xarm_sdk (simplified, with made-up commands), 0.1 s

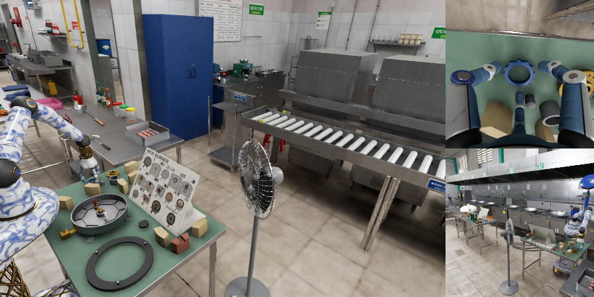R 504 102 23, 0 0 -100, 70 -71 0, 71, tips 0 -44 147, 38 22 147, -38 22 146. Base. Camera -374 -1114 880, 83 35 -44, 40 -92 3
arm.set_servo_cartesian([503.6, 101.9, 23.3, 179.8, 0.1, 44.4])
arm.set_gripper_position(427)
arm.move_thumb(0.0, -43.8, 146.7)
arm.move_index(38.2, 21.6, 146.8)
arm.move_middle(-37.6, 21.6, 146.2)
base.move(0.0, 0.0, 0.0)

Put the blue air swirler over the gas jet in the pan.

arm.set_servo_cartesian([503.5, 102.0, 14.2, 179.7, -0.1, 44.4])
arm.set_gripper_position(430)
arm.move_index(38.5, 21.6, 146.8)
arm.move_middle(-37.9, 21.7, 146.2)
